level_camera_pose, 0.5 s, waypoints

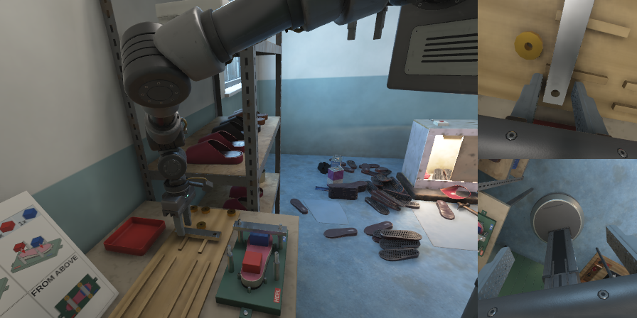R 382 -49 798, 0 100 0, 88 0 48, 110. L -187 445 571, 0 100 0, -24 0 -97, 36. Base. Camera 488, -2 38 92, 100 6 0
R595488450500600500588500548110 L453611393500600500476500403036 B500500500

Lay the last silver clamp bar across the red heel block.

L453614393500600500476500403016
